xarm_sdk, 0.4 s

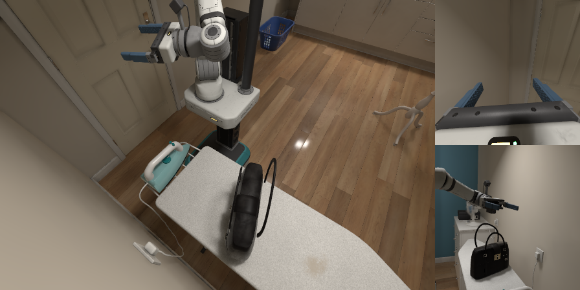R 416 46 1433, 42 -91 -7, -90 -42 9, 110. Camera 717 546 1714, -45 -34 -83, -59 81 -2
arm.set_servo_cartesian([415.6, 45.9, 1432.9, 127.2, -83.4, -12.2])
arm.set_gripper_position(850)

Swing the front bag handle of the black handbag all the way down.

arm.set_servo_cartesian([417.1, 61.0, 1425.3, 141.6, -81.2, -25.0])
arm.set_gripper_position(522)
